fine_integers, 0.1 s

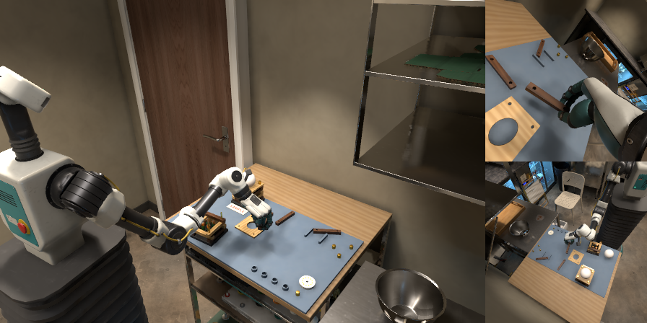R 515 -412 100, 1 -1 -100, 8 -100 1, 12, tips 15 33 125, 24 60 125, 6 59 125, -10 40 58, -21 41 53. Base. Camera -434 -950 983, 74 47 -48, 52 -85 -5
51454,-41213,9997,31335,1303,110,1162,1545,3321,12467,2391,6020,12525,619,5947,12543,-961,4033,5819,-2141,4063,5292,0,0,0

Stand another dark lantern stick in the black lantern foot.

50607,-38832,11815,30818,5646,220,0,1571,4463,12121,2325,5549,12427,580,5395,12297,-962,4107,5686,-2121,4089,5207,12,-16,-4
